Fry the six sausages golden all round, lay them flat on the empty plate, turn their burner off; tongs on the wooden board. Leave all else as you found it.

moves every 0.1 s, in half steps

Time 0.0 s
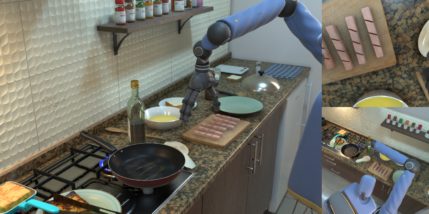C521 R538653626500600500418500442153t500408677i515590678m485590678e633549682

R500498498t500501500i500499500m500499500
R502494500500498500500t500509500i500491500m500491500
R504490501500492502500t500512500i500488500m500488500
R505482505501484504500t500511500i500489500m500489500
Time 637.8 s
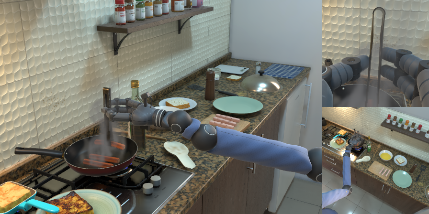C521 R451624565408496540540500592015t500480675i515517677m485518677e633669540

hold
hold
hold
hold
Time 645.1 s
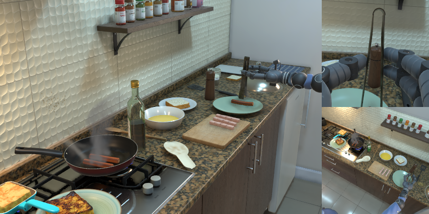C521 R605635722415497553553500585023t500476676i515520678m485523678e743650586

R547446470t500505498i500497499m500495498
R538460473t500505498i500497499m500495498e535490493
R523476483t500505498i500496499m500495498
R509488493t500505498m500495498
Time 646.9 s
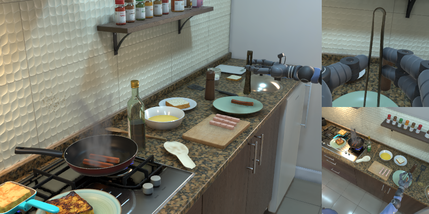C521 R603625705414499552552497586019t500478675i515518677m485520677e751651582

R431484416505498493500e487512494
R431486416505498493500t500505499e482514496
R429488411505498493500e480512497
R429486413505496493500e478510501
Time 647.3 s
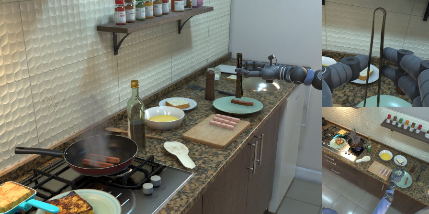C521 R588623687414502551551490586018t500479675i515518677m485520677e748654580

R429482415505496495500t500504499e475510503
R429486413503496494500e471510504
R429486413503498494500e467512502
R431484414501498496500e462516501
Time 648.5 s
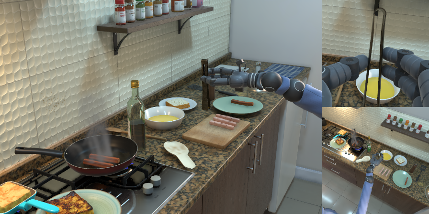C521 R542617631411505546545496589019t500478675i515518677m485520677e716668575

R431486412494496503500e429528474
R433486412e427526472
R432486410498498502500e425524469
R431486412498496502500e426520467
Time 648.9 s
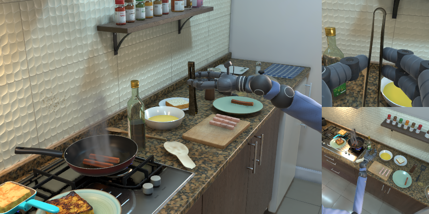C521 R527615613410505544544499590019t500478675i515518677m485520677e700674568

R432486410e426520466
R434486410e426518464
R434486410500498500500e427516462
R434488410500496500500e427512460
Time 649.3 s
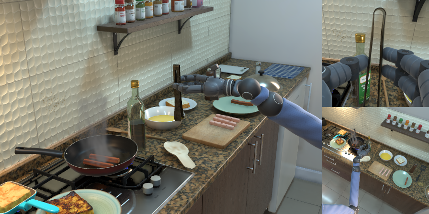C521 R512613594409505542542500591019t500478675i515518677m485520677e683678560

R435488412e429510460
R433486412500498502500m500497499e427508460
R434488410500496500500e425504457
R434488410e427502456
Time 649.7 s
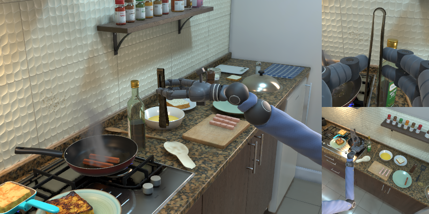C521 R497611575408505540540500592019t500478675i515518677m485520678e667680550

R434486410e425498455
R434490408502498502500e429496456
R436496408502496502500e436498453
R441512413503496506500e454504451
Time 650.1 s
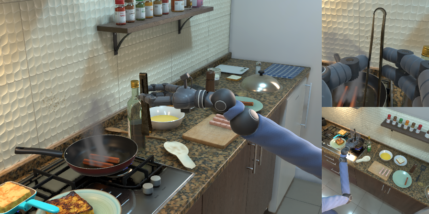C521 R484610558408504539539500592019t500478675i515518677m485520678e651679540

R450530420505498511500e474510452
R466534439505498511500e489510462
R480526457503498508500e497508475
R493514479t500505499
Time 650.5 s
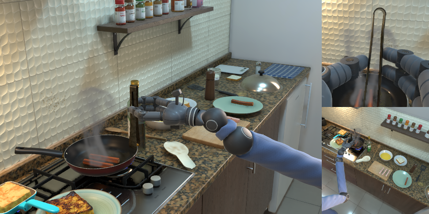C521 R476616545407497537537500593019t500478675i515518677m485520678e648682531

R499504492
hold
Rt500504499
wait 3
R500496498
hold
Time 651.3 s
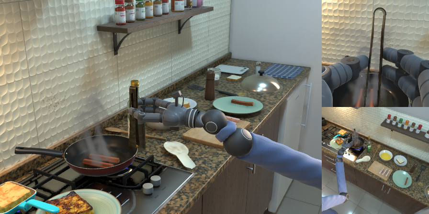C521 R476617545407497537537500593018t500479675i515519677m485520678e648682531

hold
Rt500503498
hold
R496500497
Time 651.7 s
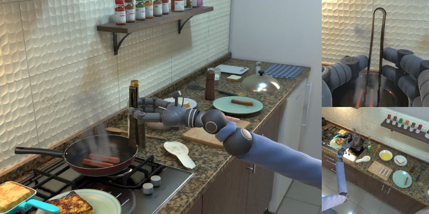C521 R475617545407497537537500593019t500478675i515519677m485520678e648682531

R486502502
R468508510
R449514517t500504499
R434520523502500502500e459476506
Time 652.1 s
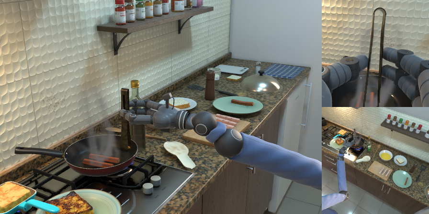C521 R466620548407496537537500593019t500478675i515518677m485520678e644680530

R428522526e454472510
R427522528m500497500e453472506
R430522525e451472501
R443524520
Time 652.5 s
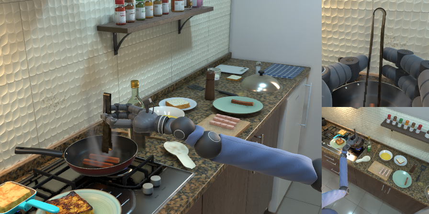C521 R450626554407495537537500593019t500478675i515519677m485521678e634674531

R464528511
R483530506m500497499
R496530501m500497498
R500524498
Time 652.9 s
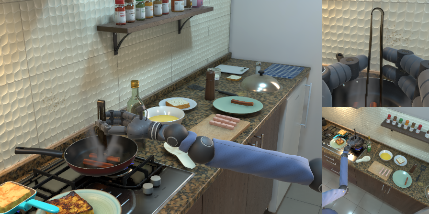C521 R447632556407495537537500593019t500478675i515518677m485521678e631673530

R502518498m500496498
R501508496
Rm500496499
hold
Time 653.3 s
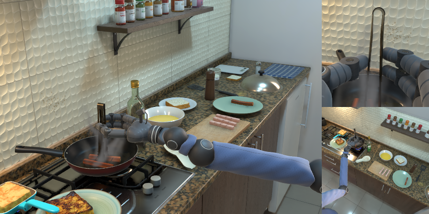C521 R447635556407495537537500593019t500478675i515518677m485521678e632674529

R502498498t500501501i500498500m500498500
Rt500504500i500495499m500495499
Rt500509497i500492497m500492497
Rt500512495i500491496m500490496
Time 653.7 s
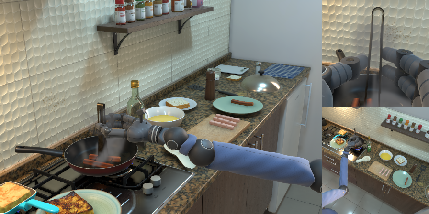C521 R447635556407495537537500593017t500479676i515517677m485519677e632674529

Rt500513495i500490497m500490497
hold
Rt500510497
hold
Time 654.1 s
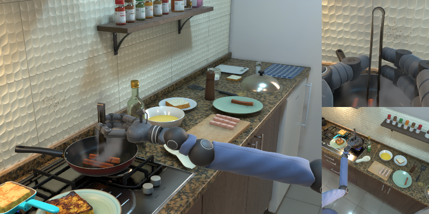C521 R447635556407495537537500593015t500480675i515516677m485518677e632674529

R501496496
R501486496e497494510
R503474496
R502454498
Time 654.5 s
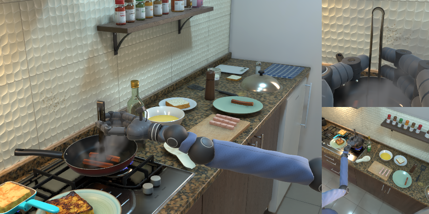C521 R447632556407496537537500593015t500480675i515516678m485518677e631673530

R502444498
R500450498
R501464496
R501482496
